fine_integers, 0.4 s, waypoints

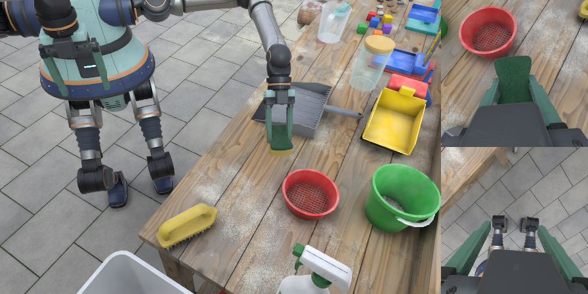R 409 30 300, 0 0 -100, 0 -100 0, 80. L 486 502 88, 63 -12 -77, -18 -98 0, 45. Camera 1026 183 731, -64 17 -75, 25 97 1
40916,2991,29954,-31408,-5,-11,8000,48648,50190,8754,28826,-2629,10398,4520

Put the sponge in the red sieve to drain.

40944,3025,29918,-31408,-14,2,8000,57971,51849,9215,29129,-1794,10444,4354
